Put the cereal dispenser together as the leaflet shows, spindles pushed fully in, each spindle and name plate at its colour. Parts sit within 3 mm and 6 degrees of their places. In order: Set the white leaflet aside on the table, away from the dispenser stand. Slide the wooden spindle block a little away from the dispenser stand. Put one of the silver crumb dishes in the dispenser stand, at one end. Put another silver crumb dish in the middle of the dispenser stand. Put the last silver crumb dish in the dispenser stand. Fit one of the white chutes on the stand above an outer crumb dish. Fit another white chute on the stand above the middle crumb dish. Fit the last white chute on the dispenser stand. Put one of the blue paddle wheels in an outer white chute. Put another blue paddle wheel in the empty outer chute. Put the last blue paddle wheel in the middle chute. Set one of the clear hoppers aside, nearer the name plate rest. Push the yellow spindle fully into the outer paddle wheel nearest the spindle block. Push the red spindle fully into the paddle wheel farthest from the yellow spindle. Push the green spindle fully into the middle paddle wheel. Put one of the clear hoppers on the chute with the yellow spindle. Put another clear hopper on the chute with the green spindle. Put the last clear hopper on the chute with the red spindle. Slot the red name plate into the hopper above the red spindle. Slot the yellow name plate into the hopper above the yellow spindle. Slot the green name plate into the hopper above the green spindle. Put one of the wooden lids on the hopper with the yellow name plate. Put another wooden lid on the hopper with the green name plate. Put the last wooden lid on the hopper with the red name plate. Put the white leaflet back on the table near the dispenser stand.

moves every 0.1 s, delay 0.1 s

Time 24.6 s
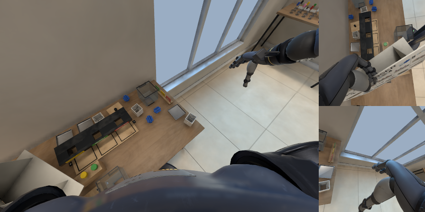C559 R588592346500600500484500599096t515488623i521606624m504606625r487607622l472604602e599484271 L354591243487581444460443428000t516460623i524448624m508448624r491459558l480462554e374540180

L457509481501512504500e503502495
L457508480500512505500
L457508481500513506500
L457509481500513506500
L457509481499513506500
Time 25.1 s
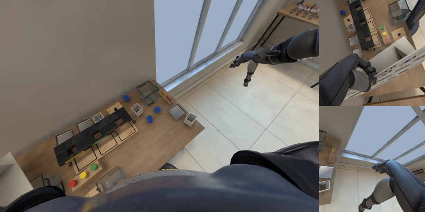C559 R588592346500600500484500599096t515488623i521606624m504606625r487607622l472604602e598483271 L332595233470581449451441436000t516460623i524448624m508448624r491459558l480462554e375540179

L458511481497513506500
L460514482497512506500
L468526486497510505500e496506506
L478538490498507504500
L485545494499505503500
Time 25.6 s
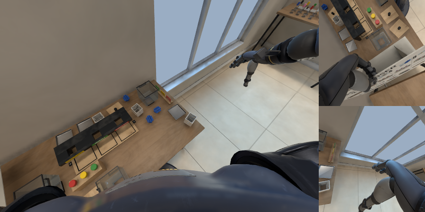C559 R588592346500600500484500599096t515488623i521606624m504606625r487607622l472604602e599483271 L310606223453575454444434449000t515460623i524448624m508448624r491459558l480462554e373541182

L490547496499504503500
L492546497499503502500
L492543497499503502500
L494537498499503502500
L496530499
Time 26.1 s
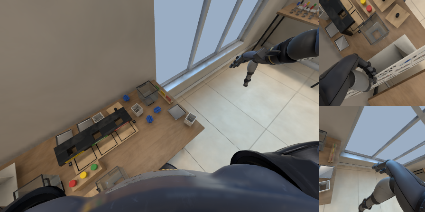C559 R588592346500600500484500599096t515488623i521606624m504606625r487607622l472604602e599483271 L303633221447572456443431455000t515460623i524448624m508447624r491459558l480462554e368545191

L498521499
L500512499
L501505500
hold
hold
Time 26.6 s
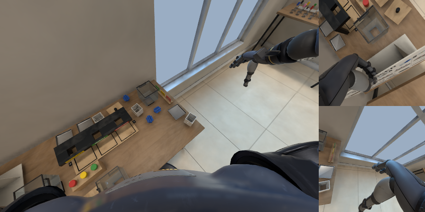C559 R588592346500600500484500599096t515488623i521606624m504606625r487607622l472604602e599483271 L302640220446572457443431455000t515460623i524448624m508447624r491459558l480462554e366546195

L500499500500501501500
hold
hold
hold
hold
